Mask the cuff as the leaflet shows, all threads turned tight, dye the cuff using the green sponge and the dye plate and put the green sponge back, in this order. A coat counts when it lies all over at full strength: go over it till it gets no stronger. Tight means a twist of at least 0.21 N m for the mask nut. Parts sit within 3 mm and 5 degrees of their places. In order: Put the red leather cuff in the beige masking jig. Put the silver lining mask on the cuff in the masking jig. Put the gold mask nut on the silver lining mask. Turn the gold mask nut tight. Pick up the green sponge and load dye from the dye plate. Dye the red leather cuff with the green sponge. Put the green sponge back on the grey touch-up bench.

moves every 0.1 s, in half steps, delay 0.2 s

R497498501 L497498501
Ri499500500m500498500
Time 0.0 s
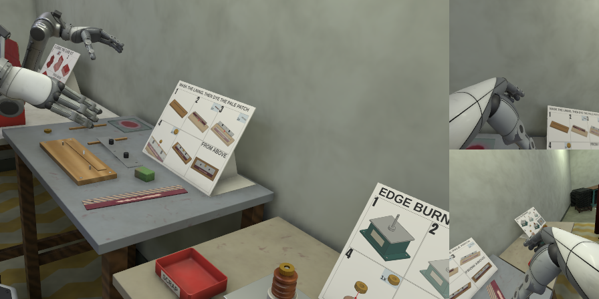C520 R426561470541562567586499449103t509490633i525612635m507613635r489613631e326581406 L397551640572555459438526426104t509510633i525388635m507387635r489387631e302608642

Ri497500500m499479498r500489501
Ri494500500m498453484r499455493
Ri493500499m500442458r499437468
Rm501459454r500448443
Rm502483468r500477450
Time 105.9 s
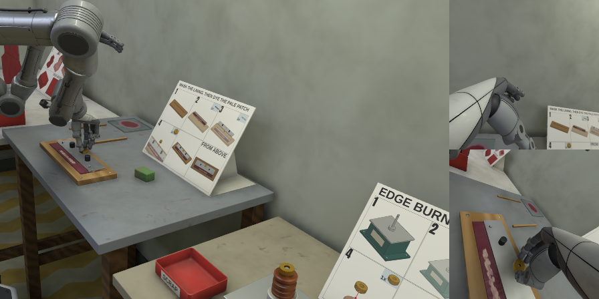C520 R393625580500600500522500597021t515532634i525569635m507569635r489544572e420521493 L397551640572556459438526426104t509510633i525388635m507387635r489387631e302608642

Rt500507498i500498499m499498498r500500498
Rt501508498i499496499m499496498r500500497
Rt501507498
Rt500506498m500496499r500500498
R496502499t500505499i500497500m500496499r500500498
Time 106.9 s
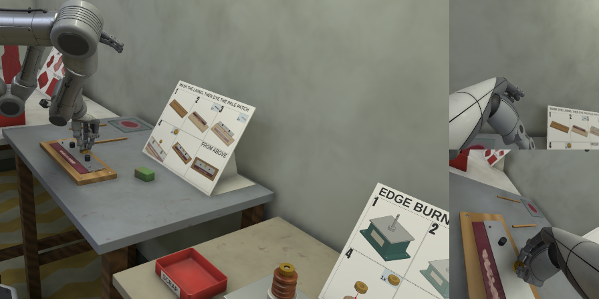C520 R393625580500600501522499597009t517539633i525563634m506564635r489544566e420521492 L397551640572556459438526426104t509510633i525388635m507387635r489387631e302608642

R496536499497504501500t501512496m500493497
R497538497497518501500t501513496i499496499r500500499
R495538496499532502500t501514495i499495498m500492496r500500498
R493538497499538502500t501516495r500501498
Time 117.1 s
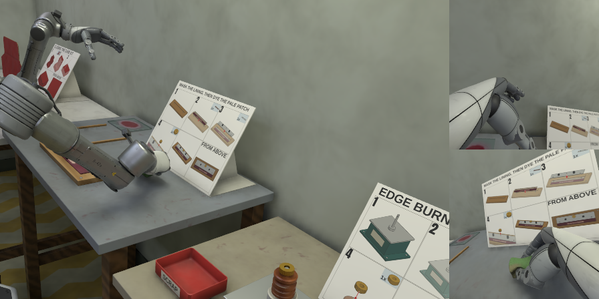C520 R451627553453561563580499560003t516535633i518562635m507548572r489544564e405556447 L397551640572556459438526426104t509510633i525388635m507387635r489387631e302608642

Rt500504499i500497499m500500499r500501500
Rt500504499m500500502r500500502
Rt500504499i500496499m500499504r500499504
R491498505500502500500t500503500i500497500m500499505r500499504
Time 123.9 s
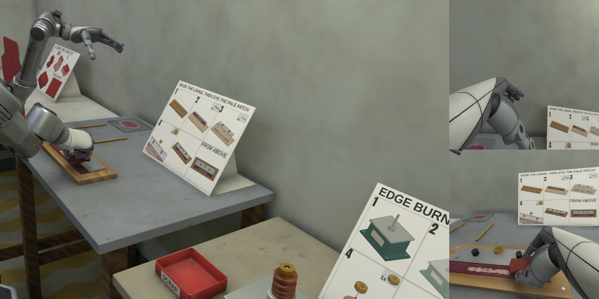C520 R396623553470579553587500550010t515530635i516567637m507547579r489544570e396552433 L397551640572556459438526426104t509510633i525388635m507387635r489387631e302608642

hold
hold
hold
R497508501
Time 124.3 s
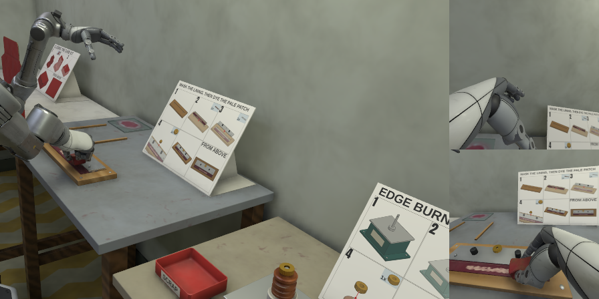C520 R396623553470580552587500550010t515530635i516567637m507547579r489544570e396552433 L397551640572556459438526426104t509510633i525388635m507387635r489387631e302608642

R497518503
R494522504
R491516505
R487510512
R481504520e513516522
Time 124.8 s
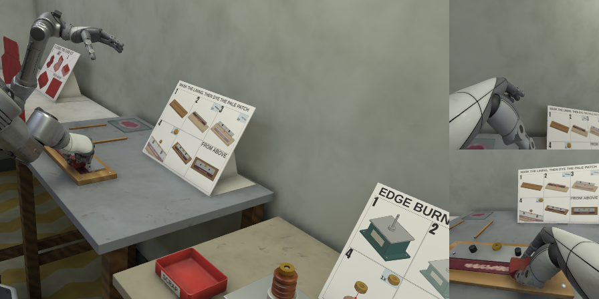C520 R396626553470580552587500550010t515530635i516566637m507547579r489544570e396555433 L397551640572556459438526426104t509510633i525388635m507387635r489387631e302608642

R471504534e518524531
R464504541e520532541
R460504546
R456504549
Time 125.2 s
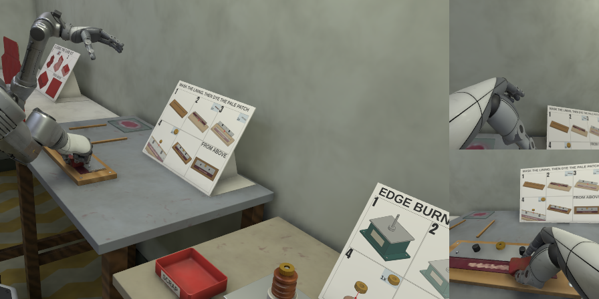C520 R392627558470580552587499550010t515530635i516566636m507547579r489544570e398559438 L397551639572556459438526426104t509510633i525388635m507387635r489387631e302608642

R454504550
R453504552
R453504552e515544560
R456504551e514540562
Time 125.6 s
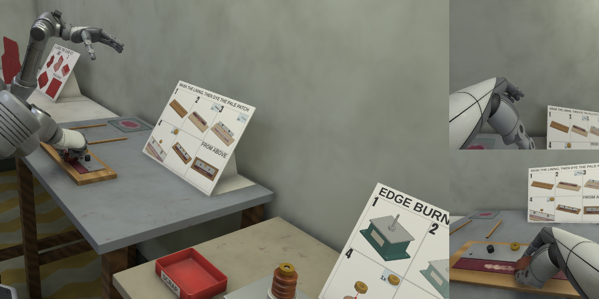C520 R385627567470580552587499550010t515530635i516566636m507547578r489544570e401568448 L397551640572556459438526426104t509510633i525388635m507387635r489387631e302608642

R456504551e509542562
R454504550e507544563
R455504547
R460504544
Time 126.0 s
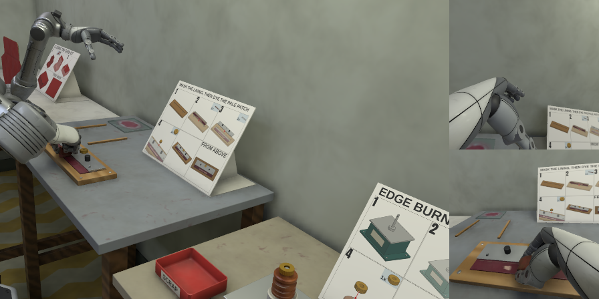C520 R377627577470580552587500550010t515530635i516566636m507547578r489544570e403575460 L397551640572556459438526426104t509510633i525388635m507387635r489387631e302608642

R467504539
R472502532
R482502517
R494504504i499503500m500500503r500499501
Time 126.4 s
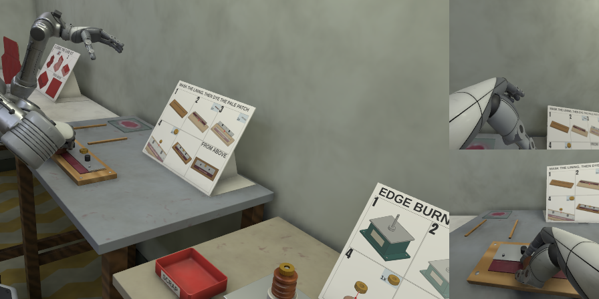C520 R370627585470580552587500550005t516533635i517563636m507547577r489544570e403582469 L397551640572556459438526426104t509510633i525388635m507387635r489387631e302608642

R506504490i499504500e504490489
R510504485m499501504r500499502
Ri500502500
R500504496m499501504
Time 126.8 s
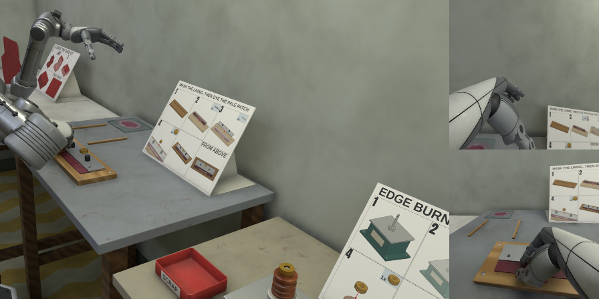C520 R369627586470580552587500550004t516535634i517565636m507547578r489543571e403582470 L397551640572556459438526426104t509510633i525388635m507387635r489387631e302608642

hold
R497498501500500500500m500500503
Rr500501500
hold
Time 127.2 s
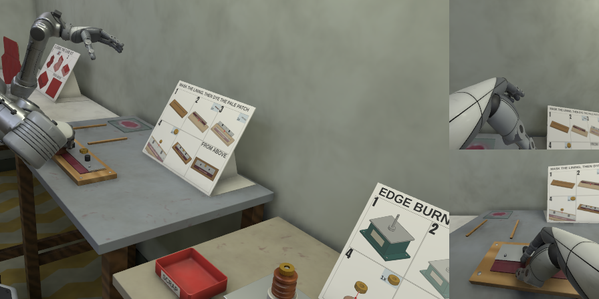C520 R370627585470580552587500550005t516535634i517566636m506547580r489543572e404581468 L397551640572556459438526426104t509510633i525388635m507387635r489387631e302608642

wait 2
R496504499
R495504496501500503500t499496500i499504500
R495502496t499493500i499507500
R496500499t498490500i499510500m501500501r499499500
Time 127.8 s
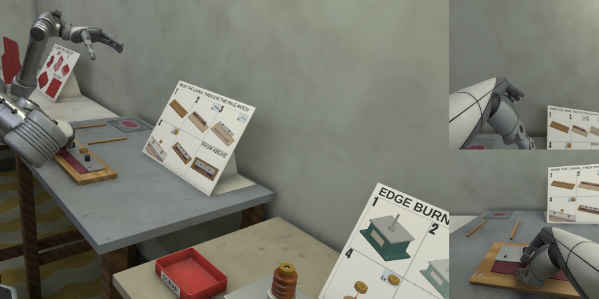C520 R370626584470580552587500550006t516534634i517567636m506547581r489544572e404581468 L397551640572556459438526426104t509510633i525388635m507387635r489387631e302608642

R498500499t498489500i500511500
R498498499t499491500i500510500
R498496499t499494500
R498494499m499500501r501500500
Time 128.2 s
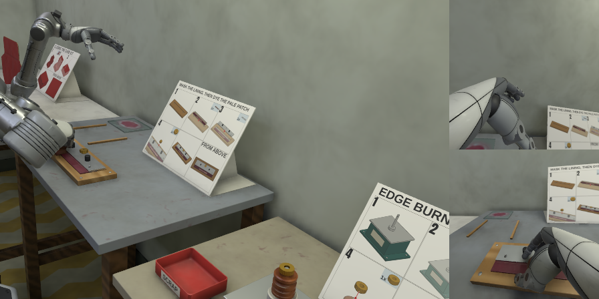C520 R370626584470580552587500550023t514523634i516578636m507547581r488543571e404580468 L397551640572556459438526426104t509510633i525388635m507387635r489387631e302608642

R501490496i500504500
R505484493i500504500
R510482487i500503500
R513482479i499500500
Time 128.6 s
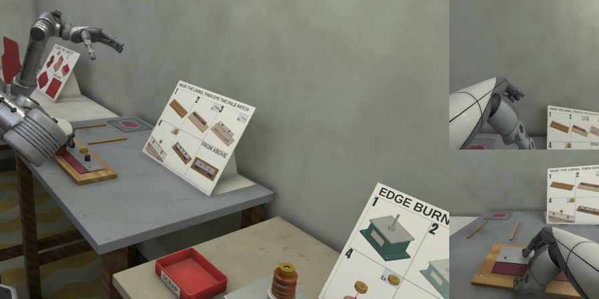C520 R371624584470580552587500550029t513519634i516582635m507547581r489543571e404579467 L397551640572556459438526426104t509510633i525388635m507387635r489387631e302608642

R518484473i500499500e505468467
R520490471m499500500e503466465
R519494475m500500499e500472468
R514498482e499480476
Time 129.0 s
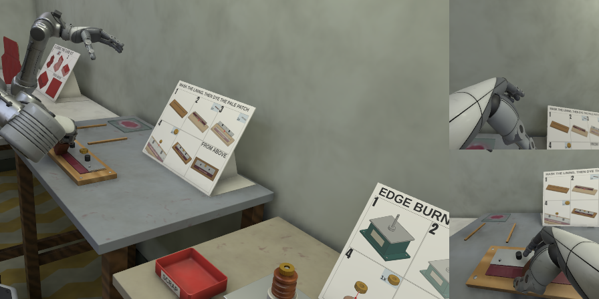C520 R375620579470580552587500550030t513519634i516583635m506547581r489543571e405573461 L397551640572556459438526426104t509510633i525388635m507387635r489387631e302608642

R507500488
R502500494
R501500496
hold
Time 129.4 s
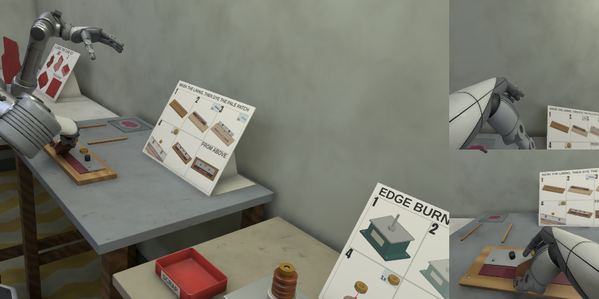C520 R377620576470580552587500550030t513519634i516583635m507547580r489543571e405570457 L397551640572556459438526426104t509510633i525388635m507387635r489387631e302608642

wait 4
R498500499
hold
hold
hold
R500494496
R502492490
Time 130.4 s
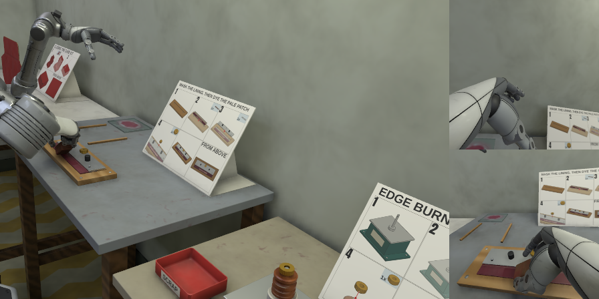C520 R378621575470580552587500550030t513519634i516583635m507547580r489543571e405570456 L397551640572556459438526426104t509510633i525388635m507387635r489387631e302608642

R506492485
R507492481
R508494480
R507496481
